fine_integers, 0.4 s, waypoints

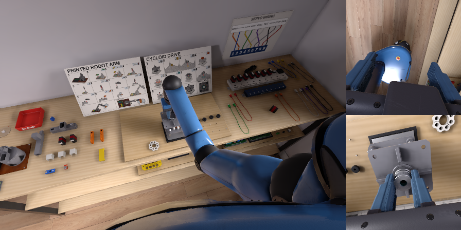R 558 -135 1031, 0 0 -100, 0 100 0, 29. L 102 547 1013, 0 1 -100, 100 -8 0, 94. Base. Head -15 57. Camera 98 -19 1758, 53 -14 -84, -26 -97 0
55825,-13538,103140,64,31401,69,2881,10246,54706,101263,-22996,-21329,-84,9400,0,0,0,-2586,9929

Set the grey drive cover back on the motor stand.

55294,-15352,101813,56,31411,-12,44,10241,54763,101226,-22996,-21330,-81,9400,1,12,2,-2581,9928
